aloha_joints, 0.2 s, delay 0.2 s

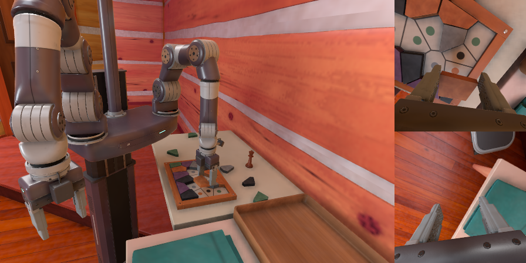R joints 38 18 11 123 0 29 -37, 308 -383 251, -1 0 -100, 1 100 0, 65. L joints -12 24 46 106 -46 5 -49, 336 148 97, 1 7 -100, 96 -28 -1, 67. Torso joints 884. Base. Camera 731 -504 614, -53 76 -38, 80 59 5
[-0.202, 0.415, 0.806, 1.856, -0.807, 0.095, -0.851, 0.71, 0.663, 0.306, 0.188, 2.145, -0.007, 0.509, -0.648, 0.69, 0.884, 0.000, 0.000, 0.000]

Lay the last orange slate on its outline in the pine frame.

[-0.198, 0.404, 1.051, 1.625, -0.886, 0.088, -0.770, 0.62, 0.664, 0.306, 0.188, 2.145, -0.007, 0.509, -0.649, 0.69, 0.884, 0.000, 0.000, 0.000]
